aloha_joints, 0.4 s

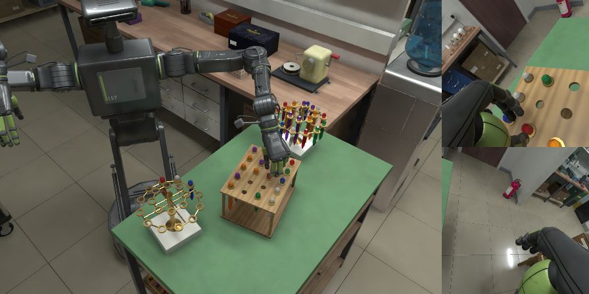R joints 129 68 -82 113 -85 98 -134, 397 -297 414, -1 0 -100, 100 0 -1, 96, tips 15 -12 123, 21 106 124, 4 106 125, -13 107 122, -28 104 102. L joints 112 72 -112 89 79 -55 31, 546 452 195, 1 -1 -100, -99 -16 0, 23, tips 15 -28 125, 24 -66 126, 7 -66 126, -10 -40 66, -21 -39 60. Torso joints 460. Base. Camera 1297 84 1067, -71 18 -68, 25 97 0
[1.952, 1.253, -1.957, 1.561, 1.374, -0.968, 0.546, 0.24, 0.015, -0.028, 0.125, 0.024, -0.066, 0.126, 0.007, -0.066, 0.126, -0.010, -0.040, 0.066, -0.021, -0.039, 0.060, 2.249, 1.190, -1.439, 1.978, -1.489, 1.716, -2.342, 1.00, 0.015, -0.012, 0.123, 0.021, 0.106, 0.124, 0.004, 0.106, 0.125, -0.013, 0.107, 0.122, -0.028, 0.104, 0.102, 0.460, 0.000, 0.000, 0.000]

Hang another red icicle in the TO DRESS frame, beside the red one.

[1.944, 1.254, -1.957, 1.568, 1.366, -0.961, 0.555, 0.24, 0.015, -0.028, 0.125, 0.024, -0.065, 0.126, 0.007, -0.066, 0.126, -0.010, -0.040, 0.065, -0.021, -0.039, 0.060, 2.249, 1.190, -1.439, 1.978, -1.489, 1.717, -2.342, 1.00, 0.015, -0.012, 0.123, 0.021, 0.106, 0.124, 0.004, 0.106, 0.125, -0.013, 0.107, 0.122, -0.028, 0.104, 0.102, 0.460, 0.000, 0.000, 0.000]
